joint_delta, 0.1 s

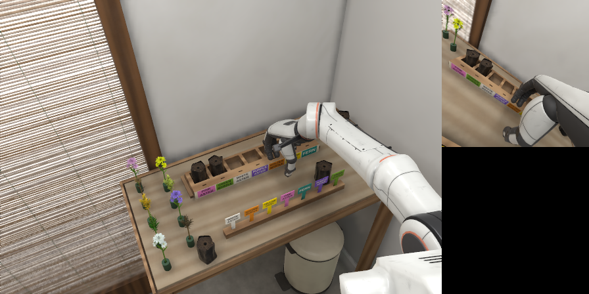R joints 7 -4 111 0 43 -29, 608 -16 110, 0 0 -100, 100 8 0, 65, tips 21 24 177, 34 109 178, 9 110 178, -14 57 94, -30 55 84. Torso joints 341. Base. Camera -80 356 918, 70 -19 -68, -33 -94 -8

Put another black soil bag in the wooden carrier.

R502496502487500521501t500500500i500500500m500500500r500500500l500500500 B500500500
